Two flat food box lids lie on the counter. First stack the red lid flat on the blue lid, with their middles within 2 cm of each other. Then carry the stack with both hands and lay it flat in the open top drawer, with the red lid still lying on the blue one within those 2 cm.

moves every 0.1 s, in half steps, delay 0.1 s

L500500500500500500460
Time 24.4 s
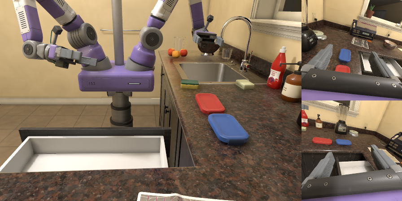C524 R450544427595507469475459412094e382473478 L571534480501507400400493498094e541463523

L499506497503500499460
L497514492509500500460
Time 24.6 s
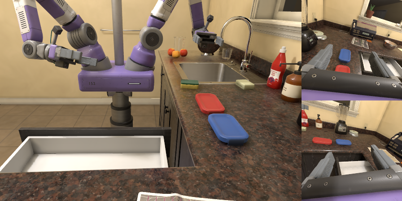C524 R450544427595507469475459412094e382473478 L571535480501508400400493498094e541463523

L495528482518500500500
L491544473525500499500
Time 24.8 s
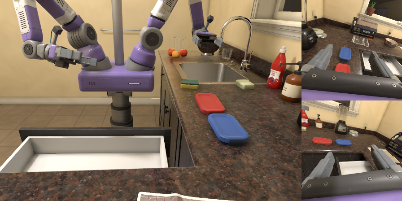C524 R450544427595507469475459412094e382473478 L570538478501514401400493498083e540462522

L488558465534502498460
L488568461540502499471
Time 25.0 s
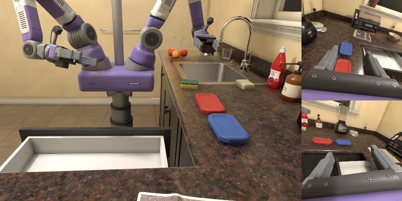C524 R450544427595507469475459412094e382473478 L569546473500530405400494498054e538461522

L486572460543500498500
L486574460546500497500
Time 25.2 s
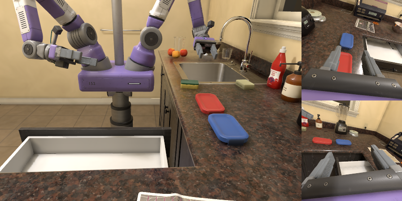C524 R450544427595507469475459412094e382473478 L567554468500545411400495497049e536460521

L485572462546502497500
L485572462543502498500
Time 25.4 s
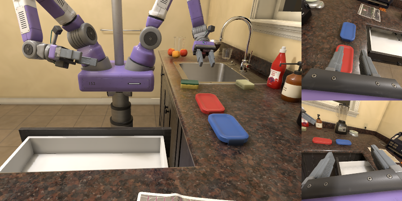C524 R450544427595507469475459412094e382473478 L565562464500559420400497498040e534460520

L486572465545500499500
L486572465546500497500
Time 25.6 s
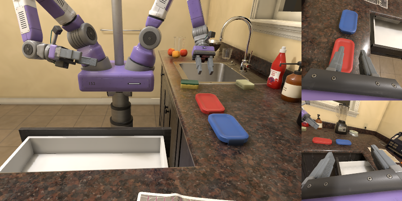C524 R450544427595507469475459412094e382473478 L564568461500569428400497497040e536460518

L486568465542500496500
L487564467537500497500
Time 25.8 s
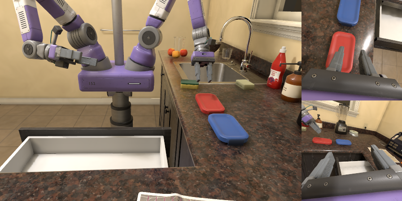C524 R450544427595507469475459412094e382473478 L562576456501580440400499497040e540462516

L490554471529500499500
L492544474521500499500
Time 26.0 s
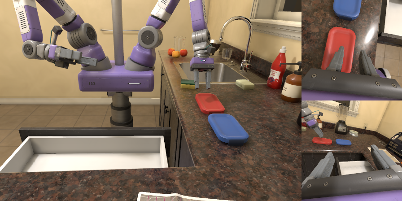C524 R450544427595507469475459412094e382473478 L561582453501586450400499497040e545465513

L493532481512500499500
L496520489505500498500
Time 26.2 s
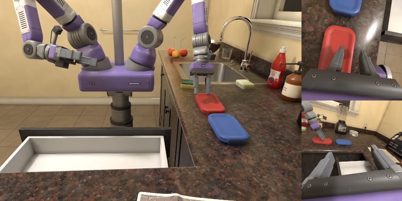C524 R450544427595507469475459412094e382473478 L560587450501589454400500497040e548467510

L497510496503500499500
hold
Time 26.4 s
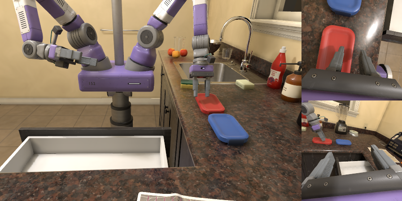C524 R450544427595507469475459412094e382473478 L560588450501589455400500497040e549468508

hold
hold
L501502498
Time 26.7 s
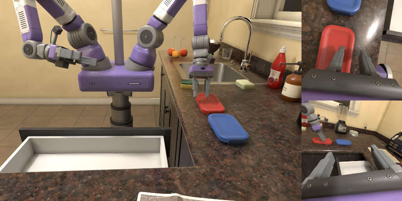C524 R450544427595507469475459412094e382473478 L560588450501589455400500497040e549468508

L501506498
L501510498
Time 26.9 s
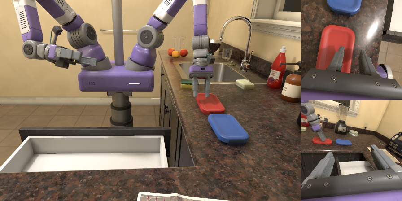C524 R450544427595507469475459412094e382473478 L560588450501589455400500497040e549468508

L501510498
L501508498
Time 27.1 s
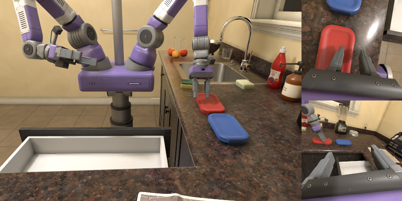C524 R450544427595507469475459412094e382473478 L560589450501589455400500497040e550469506

L499508497
L498510499
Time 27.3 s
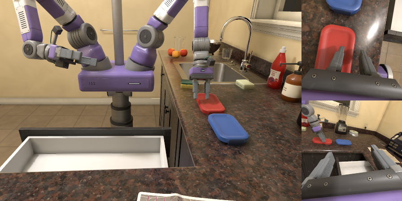C524 R450544427595507469475459412094e382473478 L560590449501589455400500497040e550470505

L500510500
L500508500
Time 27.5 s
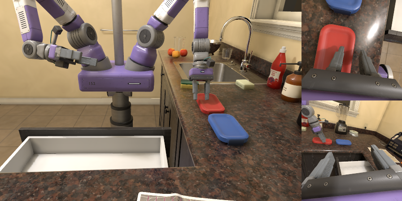C524 R450544427595507469475459412094e382473478 L560591449501589455400500497040e551470504

L501508498
L500508500
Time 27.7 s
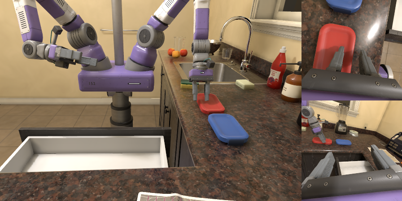C524 R450544427595507469475459412094e382473478 L560592449501589455400500497040e551471503

L500508500
L500508500
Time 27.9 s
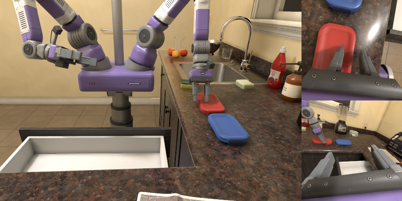C524 R450544427595507469475459412094e382473478 L560593449501589455400500497040e551471502

L500506500
L500500500
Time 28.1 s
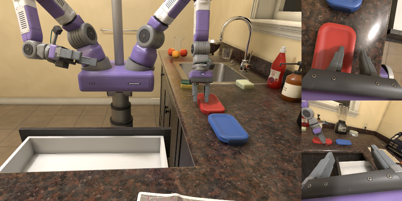C524 R450543427595507469475459412094e382473478 L560593449502589455400500497039e552471502

hold
L500500500
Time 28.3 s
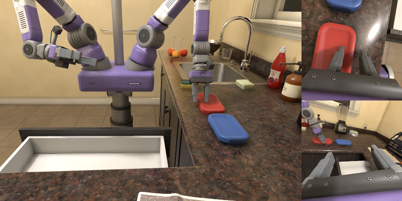C524 R450544427595507469475459412094e382473478 L560593449501589455400500497040e551471502

hold
hold
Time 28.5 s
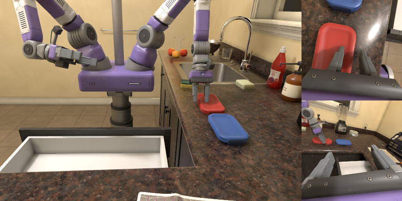C524 R450544427595507469475459412094e382473478 L560593449501589455400500497040e551471502

hold
hold
L500500500500500500460
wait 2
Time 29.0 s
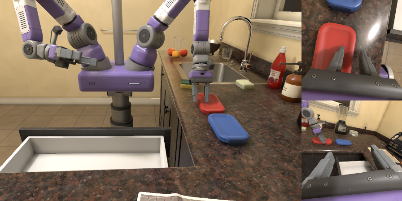C524 R450544427595507469475459412094e382473478 L560593449501589455400500497033e551471502

hold
hold
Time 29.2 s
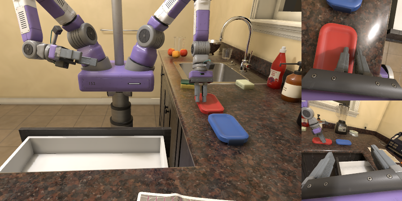C524 R450544427595507469475459412094e382473478 L560593449501589455400500497011e551471502

hold
L500498500
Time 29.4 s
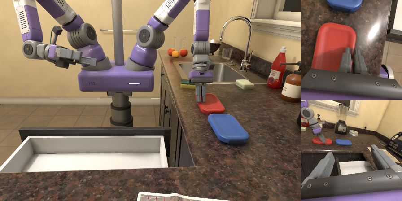C524 R450544427595507469475459412094e382473478 L560593449501589455400500497011e551471502

L500492500
L500484500
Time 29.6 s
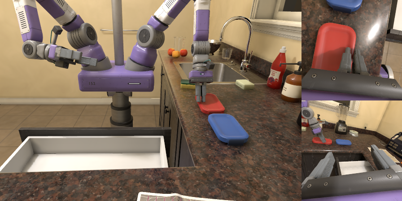C524 R450544427595507469475459412094e382473478 L560592449501589455400500497011e551471503

L498472499
L498462499499500502500
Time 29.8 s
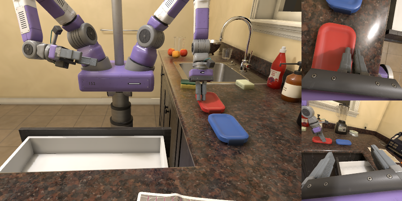C524 R450544427595507469475459412094e382473478 L560590449501589455400500497011e550469506

L500464500
L502472501500500500500
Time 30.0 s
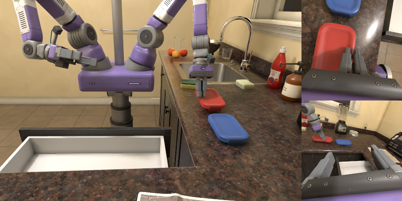C524 R450543427595507469475459412094e382473478 L560586449501589454400500497011e548467510

L501476498
L500478500
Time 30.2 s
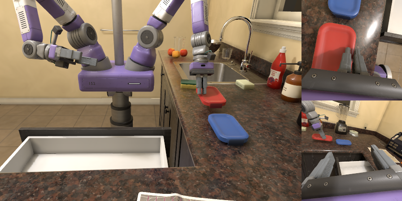C524 R450544427595507469475459412094e382473478 L560583449502589454400500497011e545466511

L500482500
L500490500
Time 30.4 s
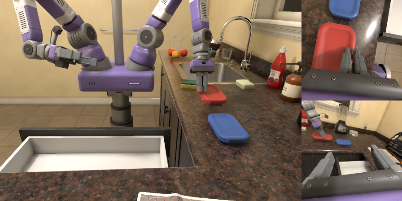C524 R450544427595507469475459412094e382473478 L560581449501589454400500497011e543464511

hold
hold
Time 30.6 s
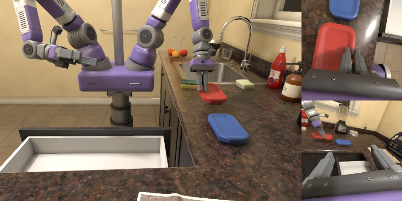C524 R450544427595507469475459412094e382473478 L560580449501589455400500497011e543464511

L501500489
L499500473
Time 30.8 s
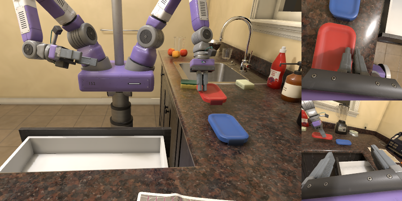C524 R450544427595507469475459412094e382473478 L560580448501589455400500497011e543464511

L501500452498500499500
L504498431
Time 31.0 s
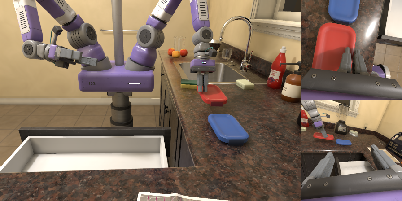C524 R450543427595507469475459412094e382473478 L560580443501589454400500497000e544465508

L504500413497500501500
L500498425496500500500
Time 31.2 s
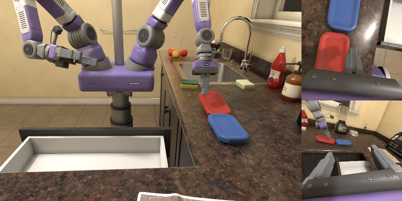C524 R450543427595507469475459412094e382473478 L561580434501588453400500498000e545467501

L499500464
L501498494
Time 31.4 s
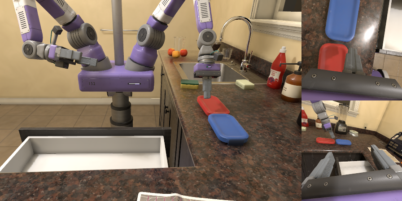C524 R450544427595507469475459412094e382473478 L561581429501588453400500497000e545468499

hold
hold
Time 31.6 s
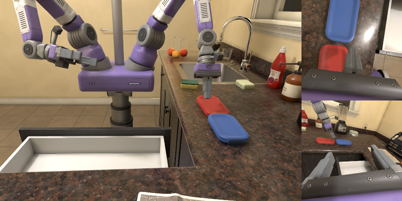C524 R450543427595507469475459412094e382473478 L561580429501588452400500497000e545468499

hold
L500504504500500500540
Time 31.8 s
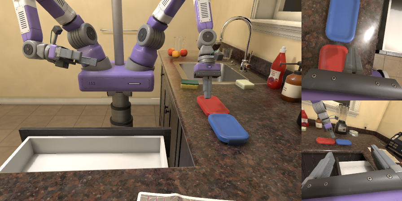C524 R450544427595507469475459412094e382473478 L561580429501588452400500497000e545468499

L502508510500498500500
L503514517502496501500
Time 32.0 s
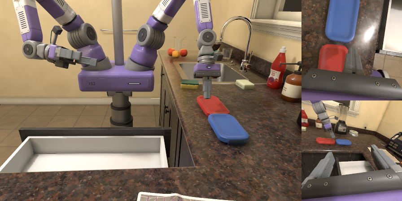C524 R450543427595507469475459412094e382473478 L561582431502588452400500496010e546468499

L502518523502494501500
L501524529503492499500
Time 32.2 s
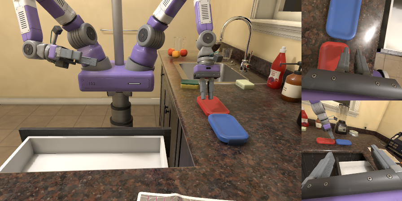C524 R450544427595507469475459412094e382473478 L561584434503588453400500494039e548469501

L503526535503492499500
L502524532502494501500
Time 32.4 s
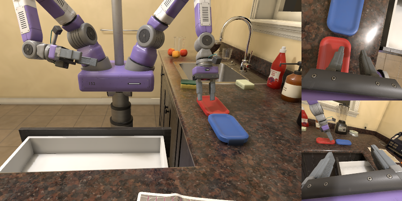C524 R450544427595507469475459412094e382473478 L561586437504589454400500491040e551471503

L503522526502494501500
L502516519
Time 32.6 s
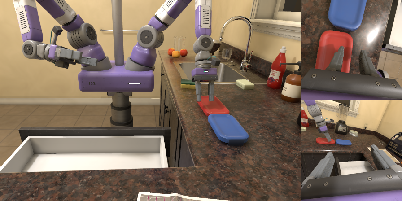C524 R450543427595507469475459412094e382473478 L562589440505589455401500489040e554473505

L501508512500498500500
hold
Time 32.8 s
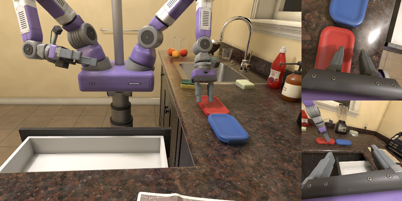C524 R450544427595507469475459412094e382473478 L562590441505589455401500488040e556473507

hold
L500502500
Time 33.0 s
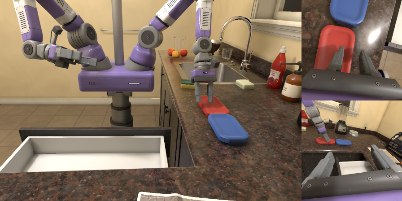C524 R450543427595507469475459412094e382473478 L562590441505589455401500488040e556473507

hold
hold
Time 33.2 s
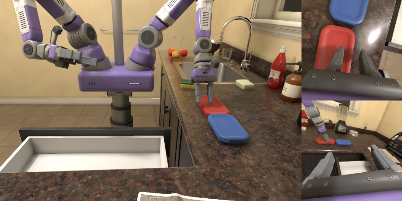C524 R450544427595507469475459412094e382473478 L562590441505589455401500488040e556474507

hold
L500504500
L500508500
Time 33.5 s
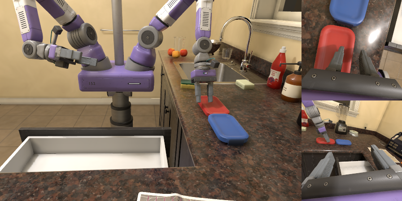C524 R450544427595507469475459412094e382473478 L562590441505589455401500488040e556474507

L500510500
L500510500
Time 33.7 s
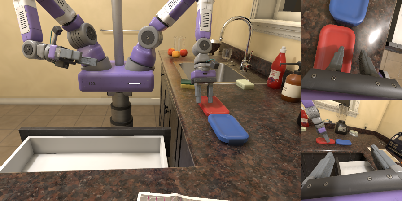C524 R450544427595507469475459412094e382473478 L562591441505589455401500488040e558475507

L500508500
L500508500
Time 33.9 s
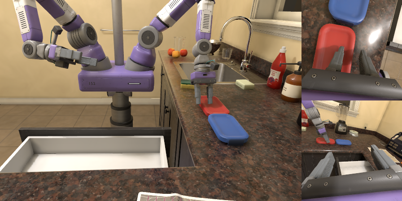C524 R450544427595507469475459412094e382473478 L562592441505589455401500488040e559476507

L500508500
L500508500
